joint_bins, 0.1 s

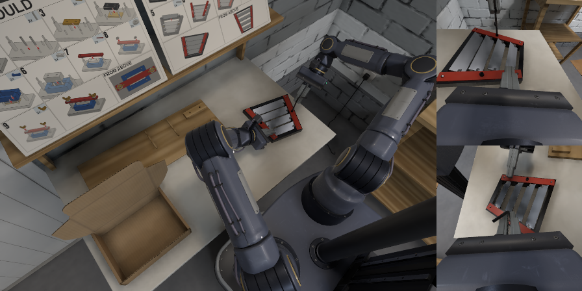R joints 80 51 61 82 -26 84 -113, 382 -410 915, -8 66 -75, 99 11 -1, 4. L joints -24 73 7 90 75 37 34, 374 -247 857, -22 -85 -47, -97 25 0, 0. Torso joints 527. Base. Camera 146 322 1755, 32 -36 -88, -70 -71 4

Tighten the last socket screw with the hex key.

136 124 129 136 133 115 136 0 128 128 128 128 128 128 128 1 128 128 128 128
